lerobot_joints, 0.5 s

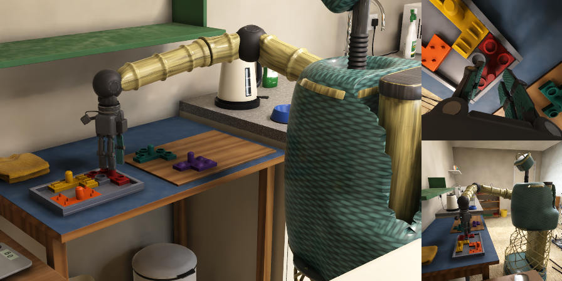R joints 105 -1 78 84 106 79 -127, 684 282 70, 0 0 -100, 47 -88 0, 41. Torso joints 556. Camera -773 1194 709, 71 -63 -32, -67 -75 0
{"j1.pos": 104.7, "j2.pos": -0.5, "j3.pos": 77.6, "j4.pos": 83.6, "j5.pos": 106.0, "j6.pos": 79.5, "j7.pos": -127.2, "grip.pos": 36, "t1.pos": 556.3}

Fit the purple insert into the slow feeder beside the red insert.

{"j1.pos": 108.2, "j2.pos": 9.7, "j3.pos": 77.8, "j4.pos": 95.8, "j5.pos": 107.0, "j6.pos": 79.9, "j7.pos": -120.6, "grip.pos": 36, "t1.pos": 556.2}
